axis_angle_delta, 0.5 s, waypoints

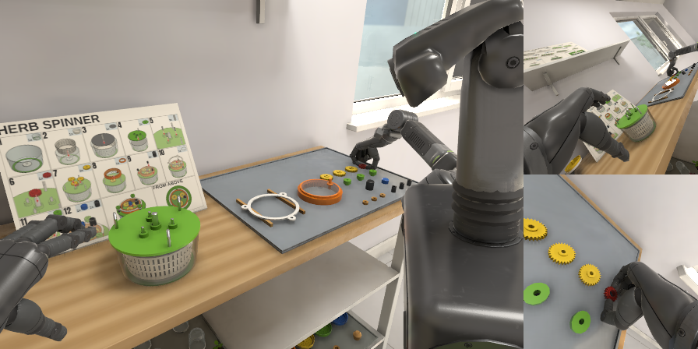R 213 -803 1, 1 0 -100, 87 -49 0, 12, tips 17 27 106, 18 65 107, 7 44 74, -10 40 66, -22 39 59. L 502 156 182, 15 -75 -64, -12 63 -76, 96, tips 15 12 123, 21 -106 124, 4 -106 125, -13 -107 122, -28 -104 102. Base. Camera 182 385 467, 30 -86 -40, -94 -34 2

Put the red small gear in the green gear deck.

right position: 0.0 0.1 1.4; rotation: -0.91 0.34 -0.24 0.2; gripper: 0.0; thumb: 0.1 0.8 -0.3; index: 0.1 -0.8 -0.2; middle: 0.0 0.0 -0.6; ring: 0.0 0.0 -0.5; little: 0.1 0.1 -0.5
left position: 0.0 0.0 0.0; rotation: 0.51 -0.74 -0.44 0.1
base: 0.0 0.0 0.1
